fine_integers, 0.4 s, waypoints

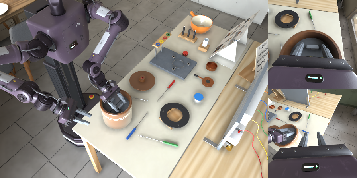R 481 -358 1107, 73 35 -59, 44 -90 0, 32. L 510 -135 955, 71 -6 -70, -8 -100 0, 63. Base. Camera 931 -695 1987, -32 53 -78, 86 51 0
48133,-35820,110724,-25665,-5850,-12998,3160,50997,-13521,95482,28692,-1106,11979,6260,0,0,0

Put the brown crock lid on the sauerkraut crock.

48134,-35831,110727,-25661,-5848,-13001,3160,50984,-13548,101295,28689,-1106,11981,6260,0,-2,-2
